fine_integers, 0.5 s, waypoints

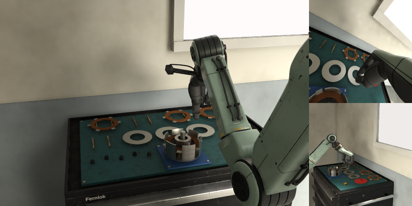R 622 -83 94, 1 -1 -100, 86 -51 2, 0, tips 19 45 149, 22 63 150, 8 53 90, -13 49 80. Base. Camera -142 362 476, 87 -34 -37, -37 -93 0
62221,-8313,9447,27222,15438,161,0,1945,4488,14883,2240,6254,15012,837,5282,8954,-1337,4851,7961,0,0,0

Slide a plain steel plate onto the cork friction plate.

63400,-9766,8064,27046,15754,154,1969,1937,2783,14871,1985,8492,14961,834,5283,8966,-1339,4850,7973,-3,0,-1
